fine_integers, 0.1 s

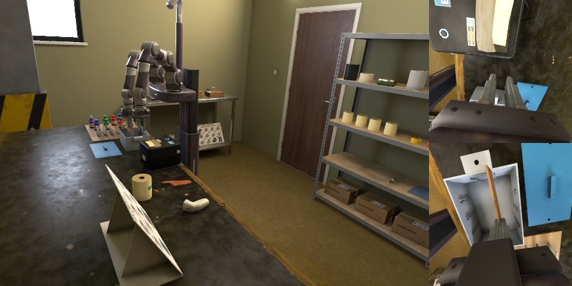R 365 118 1026, 0 9 -100, 100 -2 0, 2. L 358 396 1081, 0 0 -100, 100 -1 0, 22. Base. Camera 833 2115 1622, -48 -81 -33, -87 49 5
36550,11823,102570,-21968,-21532,-1068,202,35814,39627,108132,-22335,-22051,2,2227,0,0,0

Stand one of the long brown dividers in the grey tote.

36453,11876,101984,-22141,-21700,-647,0,35813,39622,108133,-22329,-22045,1,2227,-3,1,1
